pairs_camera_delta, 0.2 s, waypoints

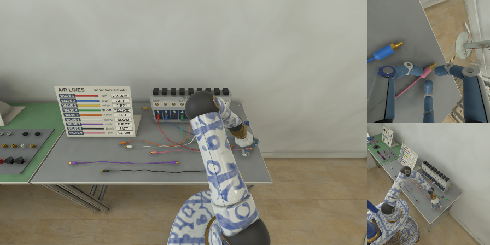R 371 142 847, 55 54 64, 46 44 -77, 27, tips 0 -21 133, 18 11 133, -19 10 133. Base. Head 0 48. Camera 1595, 0 -67 -74

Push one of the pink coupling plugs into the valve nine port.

position x=+2 y=+8 z=+9 rotation rx=+0.0 ry=-0.4 rz=+0.3 grip=-1 thumb thumb_x=+0 thumb_y=+0 thumb_z=+0 index index_x=+0 index_y=+0 index_z=+0 middle middle_x=+0 middle_y=+0 middle_z=+0 | base forward=+0 left=+0 turn_left=+0.0 | head pan=-0.1 tilt=+0.0
